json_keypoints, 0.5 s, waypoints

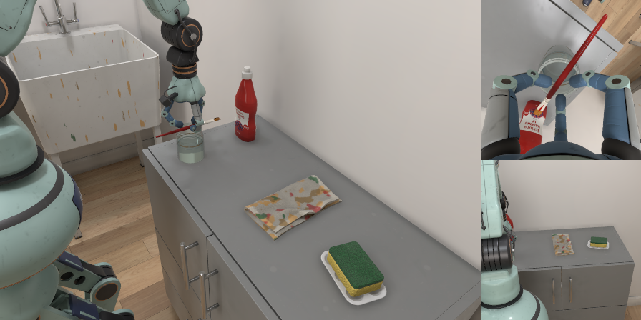R 390 41 896, 1 0 -100, -1 100 0, 31, tips 0 -24 133, 20 11 133, -20 11 132. Camera 46 -724 1380, 45 68 -58, 84 -54 2
{"arm": {"points": [389.6, 41.6, 1015.8, 390.6, 16.0, 895.8, 390.1, 66.5, 895.7], "thumb": [0.0, -23.5, 132.7], "index": [20.2, 11.2, 132.6], "middle": [-20.2, 11.3, 132.4]}}

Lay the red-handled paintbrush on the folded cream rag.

{"arm": {"points": [389.3, 41.0, 1011.8, 390.4, 16.6, 891.9, 389.9, 64.9, 891.8], "thumb": [0.0, -20.9, 132.6], "index": [17.8, 10.2, 132.6], "middle": [-17.8, 11.0, 132.7]}}
